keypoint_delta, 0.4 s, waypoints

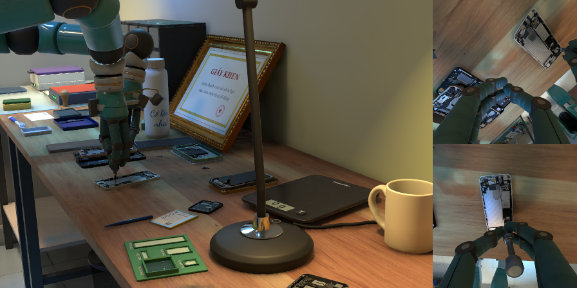R -220 333 1199, 0 100 0, 56 0 -83, 4, tips 0 -10 145, 12 9 146, -12 13 146. L -231 335 1341, -20 95 -23, -33 -29 -90, 0, tips 0 6 145, 12 -4 146, -12 -3 146. Base. Camera 391, -1 25 97, 100 2 0

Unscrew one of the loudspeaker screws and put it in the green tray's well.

R498498500503500496497500504t500514493i500495498m500482492 L500500501501499498501499498t500498499i500502499m500502500 B501500500
